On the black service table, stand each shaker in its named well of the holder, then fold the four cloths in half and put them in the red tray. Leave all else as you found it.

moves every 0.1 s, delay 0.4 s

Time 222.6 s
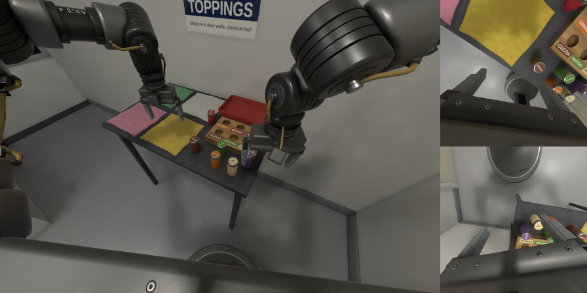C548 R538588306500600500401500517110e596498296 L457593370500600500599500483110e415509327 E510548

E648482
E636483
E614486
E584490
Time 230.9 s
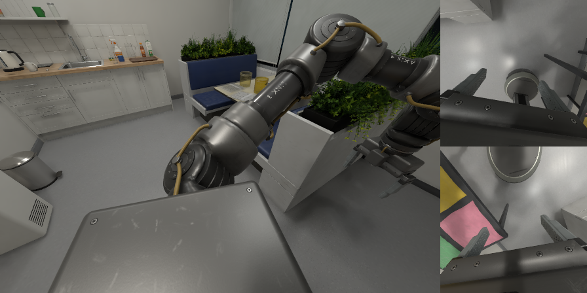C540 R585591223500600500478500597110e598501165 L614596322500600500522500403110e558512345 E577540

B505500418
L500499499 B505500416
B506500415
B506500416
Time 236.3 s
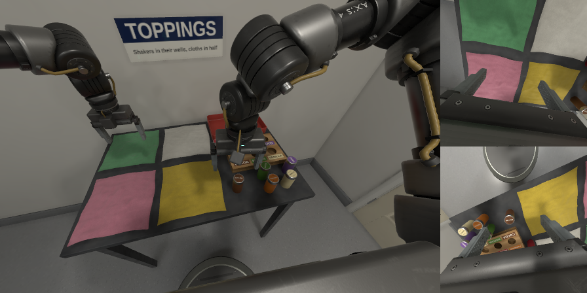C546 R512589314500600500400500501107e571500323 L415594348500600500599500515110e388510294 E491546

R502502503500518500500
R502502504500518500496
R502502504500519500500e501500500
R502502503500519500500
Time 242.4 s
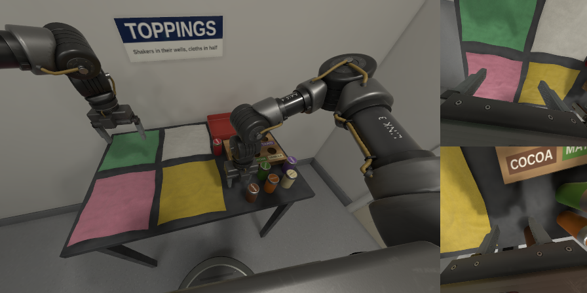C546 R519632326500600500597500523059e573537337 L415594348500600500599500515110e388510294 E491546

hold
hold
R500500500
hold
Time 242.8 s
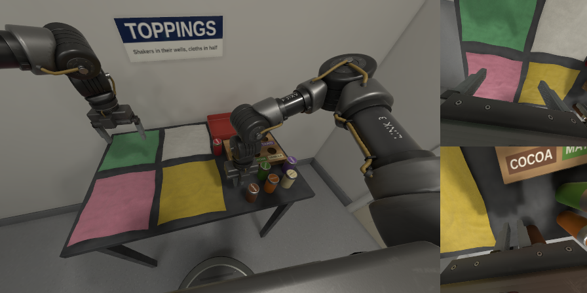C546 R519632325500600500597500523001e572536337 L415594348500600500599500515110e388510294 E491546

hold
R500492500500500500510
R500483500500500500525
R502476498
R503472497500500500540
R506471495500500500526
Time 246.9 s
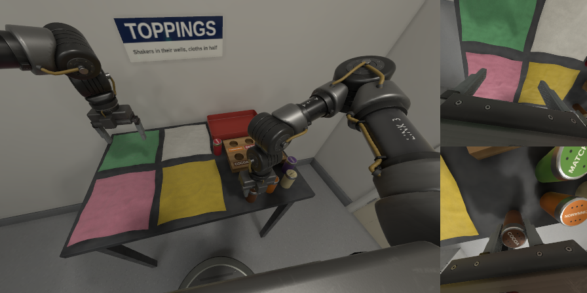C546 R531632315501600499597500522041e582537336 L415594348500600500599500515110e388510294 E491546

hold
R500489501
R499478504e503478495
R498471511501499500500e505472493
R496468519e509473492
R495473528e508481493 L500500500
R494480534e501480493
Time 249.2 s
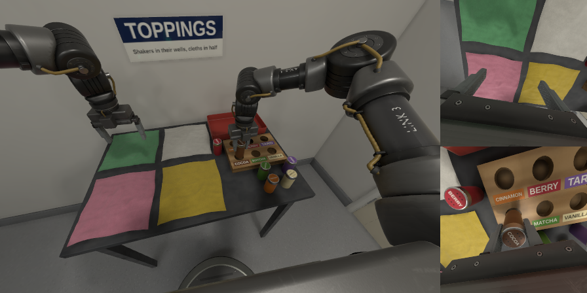C546 R523621363500600500597499523041e573527335 L415594349500600500599500515110e389510294 E491546

R500505499
R500505499
R500505500
R500505500
R500505500
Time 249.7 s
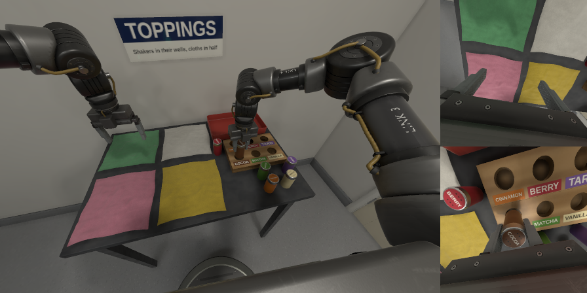C546 R523622363500600500597500523041e573528335 L415594349500600500599500515110e389510294 E491546

R500505500
R500505500
R500506499
R500506499
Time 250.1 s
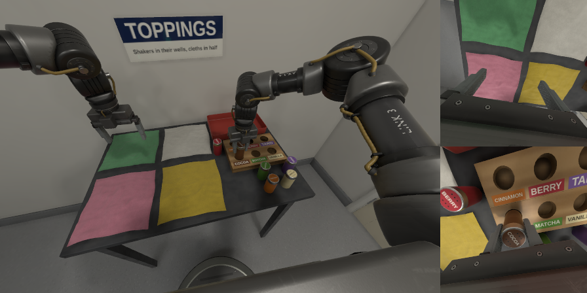C546 R523624363501600500597499523041e572530336 L415594349500600500599500515110e389510294 E491546

R500505500
R500505500
R500505500
R500505500
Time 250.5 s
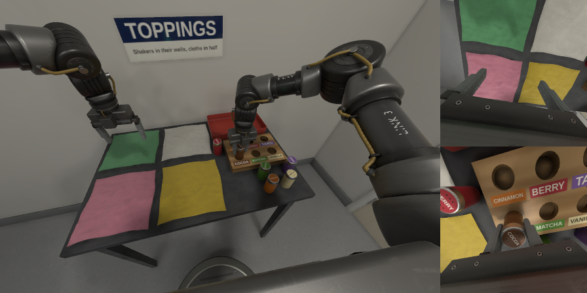C546 R523627363501600500597499523041e572531336 L415594349500600500599500515110e389510294 E491546

R500505500
R500500500
hold
R500500500
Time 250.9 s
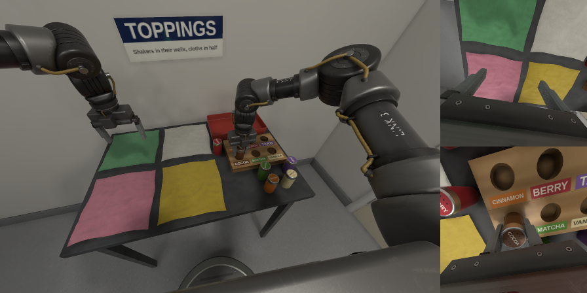C546 R523629363501600500597499523041e572533337 L415594349500600500599500515110e389510294 E491546

hold
hold
hold
R500500499500500500521
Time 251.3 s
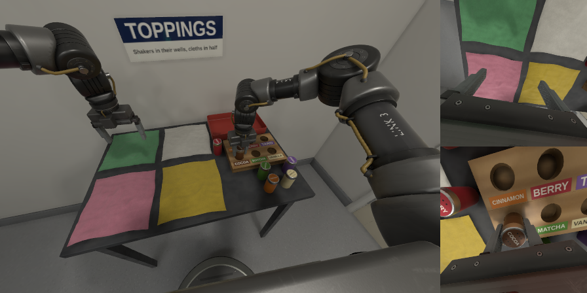C546 R523629363501600500597499523041e572533337 L415594349500600500599500515110e389510294 E491546

hold
hold
hold
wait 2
R500490500500500501500
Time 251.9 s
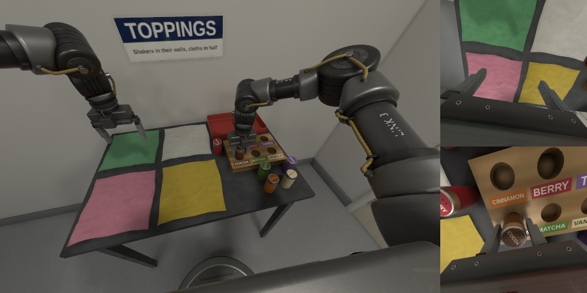C546 R523629363501600500597499523062e572533337 L415594349500600500599500515110e389510294 E491546

R500479500
R500469500
R499465501
R491468505
R482477509
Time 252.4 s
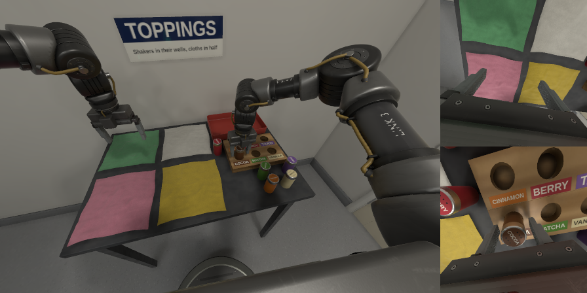C546 R523627363500600500597500523062e573530336 L415594348500600500599500515110e389510294 E491546

R473487514
R467495517
R465501518
R466504517
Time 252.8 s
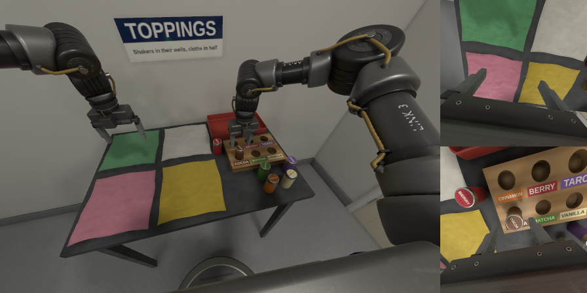C546 R519612365499600500597501523062e569523334 L415594349500600500599500515110e388510294 E491546

R471509514
R477514512
R486515507
R494514503
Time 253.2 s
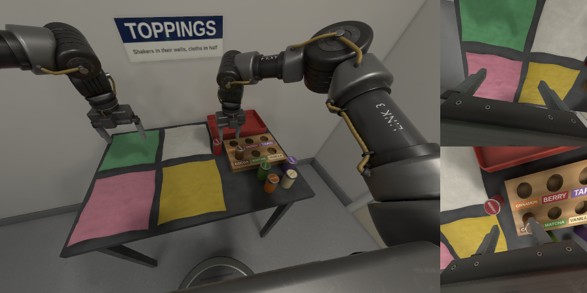C546 R505612372500600500597500523062e552525334 L415594349500600500599500515110e389510294 E491546

R499508501
hold
hold
hold
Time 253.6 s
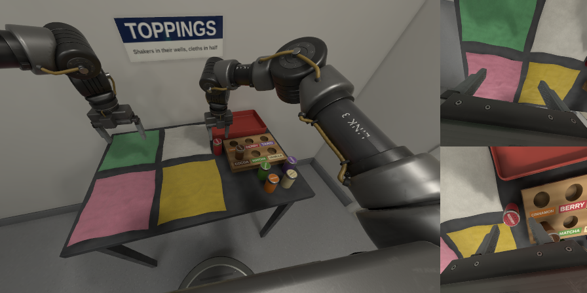C546 R498618375500600500597500523062e542531334 L415594349500600500599500515110e389510294 E491546

R500505500
R500512501
R500517501
R499520501500501500500
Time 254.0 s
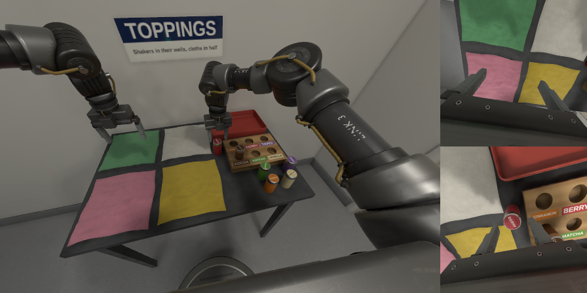C546 R498618376500600500597500523062e542532334 L415594349500600500599500515110e389510294 E491546

R499520501
R500518501500500500500
R500513501
R500509500
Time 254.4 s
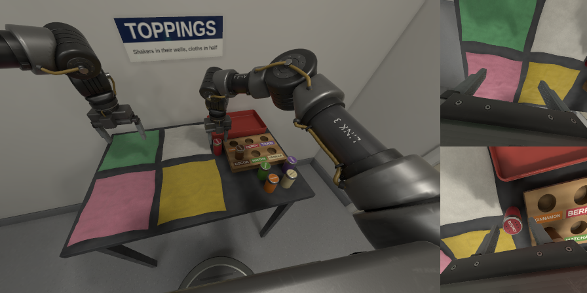C546 R498625376500600500597500522062e541536335 L415594349500600500599500515110e389510294 E491546

hold
R500501500
hold
hold
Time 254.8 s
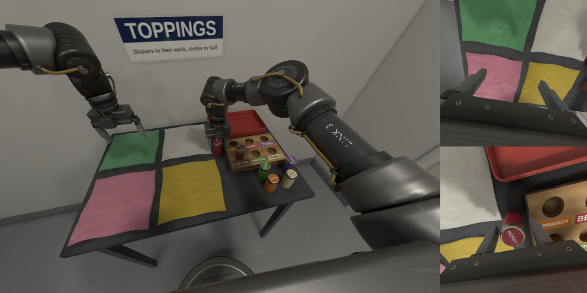C546 R498631376500600500597500523062e540541335 L415594349500600500599500515110e389510294 E491546

R500500500500500500460
R500499500500500500460
R500499500500500500460
R500500500500500500460
R501500500500500500460
R501500500500500500490
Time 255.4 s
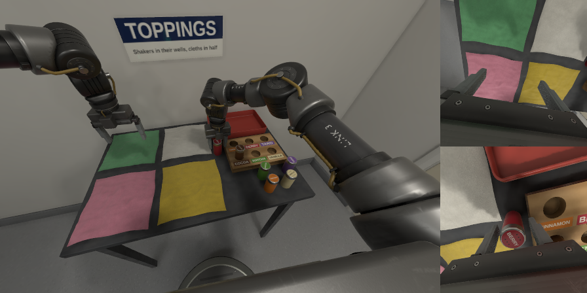C546 R498632377500600500597500523062e540541335 L415594349500600500599500515110e389510294 E491546

R500500500500500500490
R500500500500500500490
hold
hold
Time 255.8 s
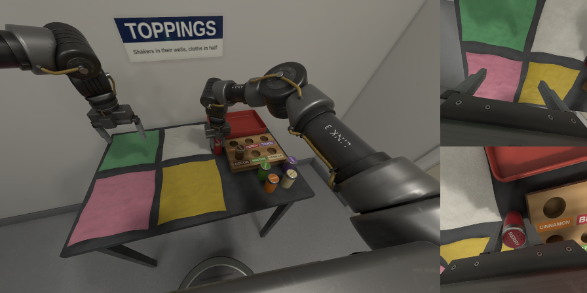C546 R498631377500600500597500523041e540541335 L415594349500600500599500515110e389510294 E491546

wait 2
R502489500
R505478501
R513471504
R523470506
R532475509
R537484511e526485501
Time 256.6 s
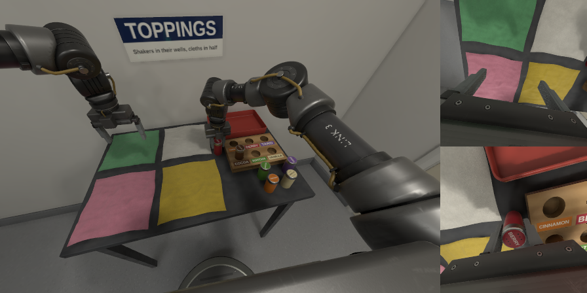C546 R498628377500600500597500523041e541538335 L415594348500600500599500515110e389510294 E491546

R540492513e526489501
R541497513
R541500512
R540503512
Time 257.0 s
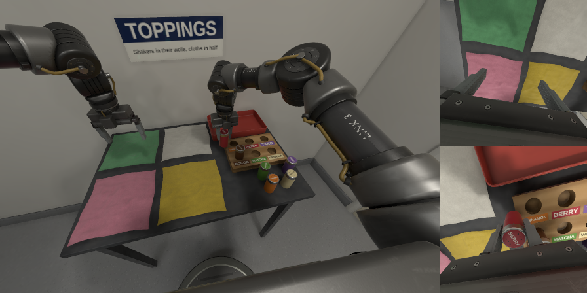C546 R509617380500600500597500523041e551530335 L415594349500600500599500515110e389510294 E491546

R537506512
R532509510
R522510507e512513503
R511510504
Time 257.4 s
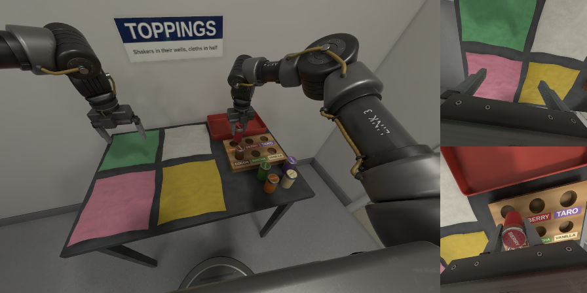C546 R529617386499600500597501523041e563529336 L415594349500600500599500515110e388510294 E491546

R504507501
hold
hold
hold
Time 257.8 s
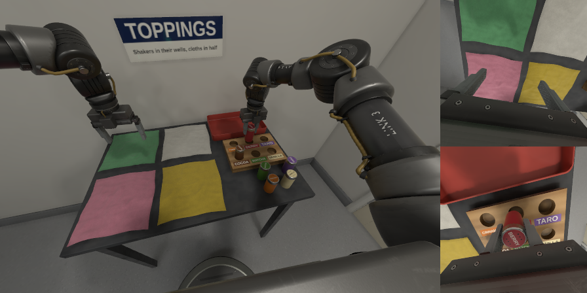C546 R539620389499600500597501523041e568533337 L415594349500600500599500515110e388510294 E491546

hold
R500501500
R499503499
R499505499
R499505500
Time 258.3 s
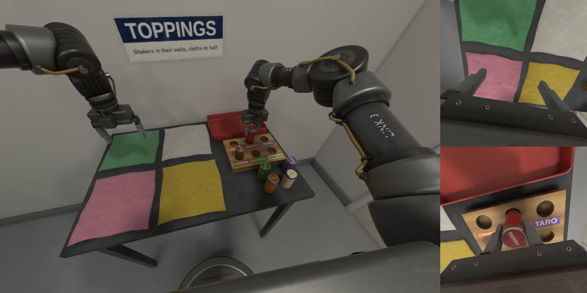C546 R539622390500600500597500523041e568534337 L415594349500600500599500515110e389510294 E491546

R500505500
R500505500
R500506499
R500506499
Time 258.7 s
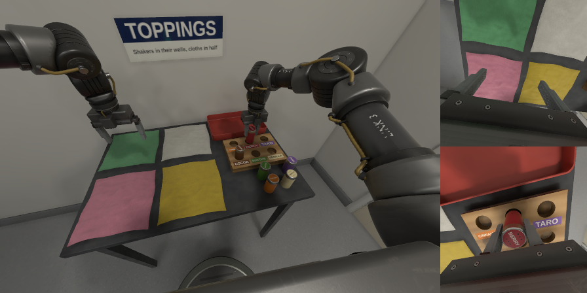C546 R539623390500600500597500523041e568535337 L415594349500600500599500515110e389510294 E491546

R500505499
R501505500
R501505500
R500505499
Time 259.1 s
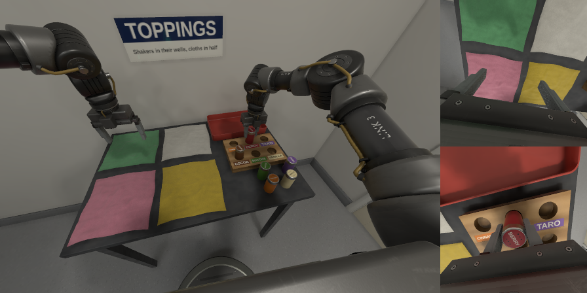C546 R539626390500600500597500523041e568536338 L415594349500600500599500515110e389510294 E491546

R500505499
R500505499
R500506499
R500499500
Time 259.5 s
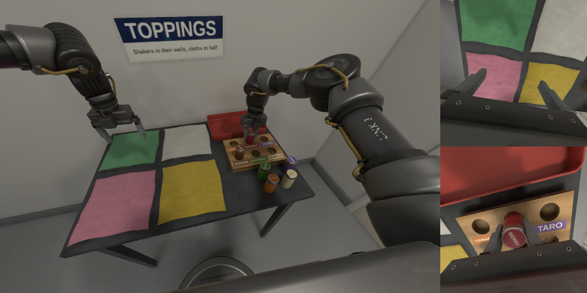C546 R539628390500600500597500523041e568538338 L415594349500600500599500515110e389510294 E491546

hold
hold
R500499499
hold
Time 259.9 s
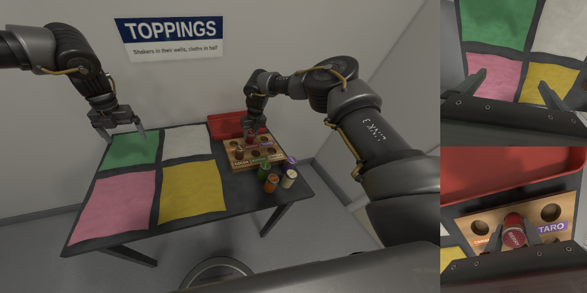C546 R539629390500600500597500522041e568539338 L415594349500600500599500515110e389510295 E491546

hold
R500500499500500500521
hold
hold
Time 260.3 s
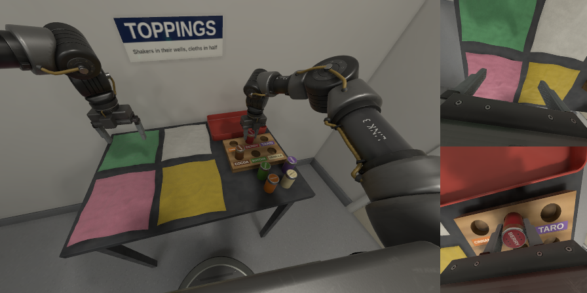C546 R539629390500600500597500523041e568538338 L415594349500600500599500515110e389510294 E491546

hold
hold
hold
hold
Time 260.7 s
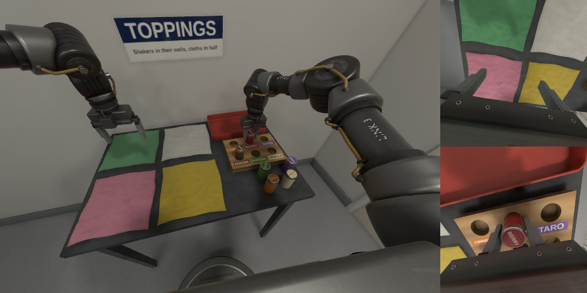C546 R539629390500600500597500523063e568538338 L415594349500600500599500515110e389510294 E491546

hold
R500489500
R500477500
R500466500
R500461498
R502466487
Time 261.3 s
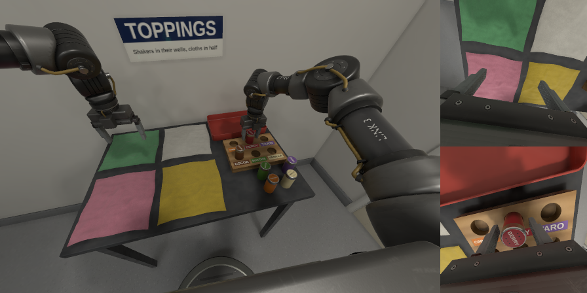C546 R539629389500600500597500523062e568537338 L415594349500600500599500515110e389510294 E491546

R505476475499500499500
R507486466
R508493460
R508497457
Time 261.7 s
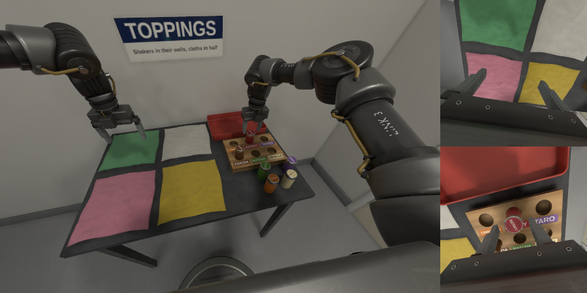C546 R539614389500600501597500523062e571527335 L415594349500600500599500515110e389510294 E491546

R508499457
R508501458e529495490
R507502458e524489488
R507505457e520490489
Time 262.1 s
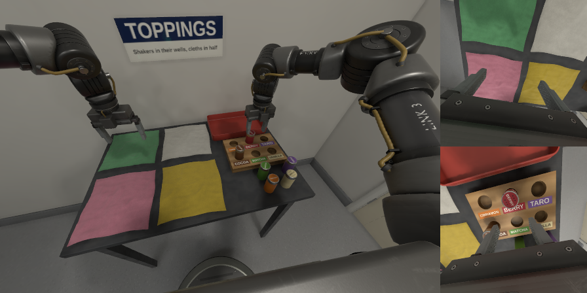C546 R542608374500600500597500523062e586522331 L415594349500600500599500515110e388510294 E491546

R507509458e518496491
R506514465
R505519472
R503518483
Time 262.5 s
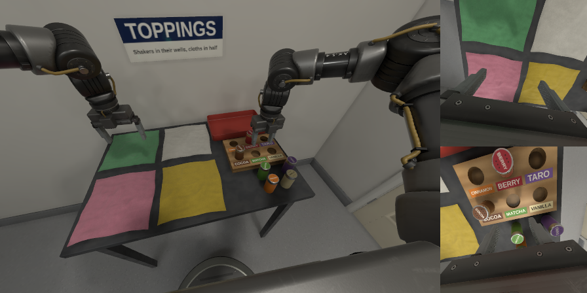C546 R545609353501600500597499523062e597519327 L415594349500600500599500515110e389510294 E491546

R502515492
R501508498
R500503499
hold
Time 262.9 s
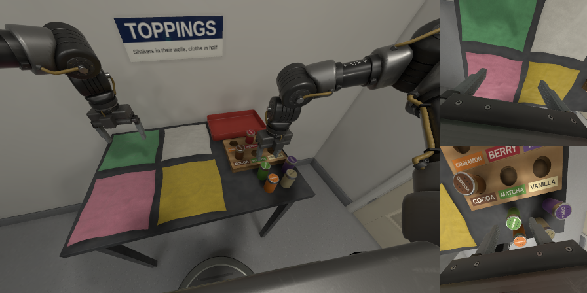C546 R548616341500600500597500523062e601522326 L415594349500600500599500515110e388510294 E491546

hold
R500505501
R500511501
R499517500
